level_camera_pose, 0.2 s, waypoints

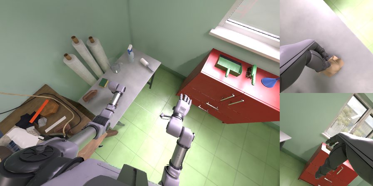R 271 638 177, 28 84 47, 46 -55 70, 96, tips 15 -12 123, 26 105 124, 5 106 125, -16 106 122, -40 102 103. L -241 897 265, -45 70 -55, -45 -71 -54, 2, tips 15 -39 123, 21 -55 125, 5 -57 125, -11 -51 122, -29 -53 109. Base. Camera 883, 0 93 36, 100 0 0
R568659294528584547546445570096t500500500i500500500m500500500r500500500l500500500 L440724316455570445455429446002t500500500i500500500m500500500r500500500l500500500 B500500500

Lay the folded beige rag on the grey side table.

R568660294528584547546445570096 L442726319455571445455429446000t501499499i500501500m500500499l500499500
